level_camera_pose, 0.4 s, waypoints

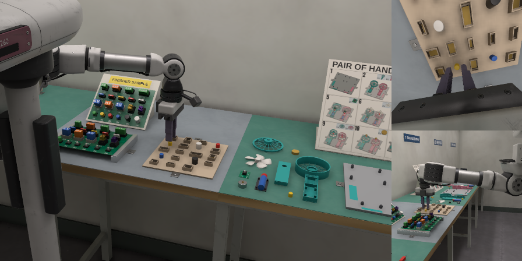R -52 587 1242, 0 100 -1, -28 -1 -96, 22. Camera 1427, 2 41 91, 100 -5 0
R487647561500600499472499404022

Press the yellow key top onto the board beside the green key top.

R487650560500600499472499404022
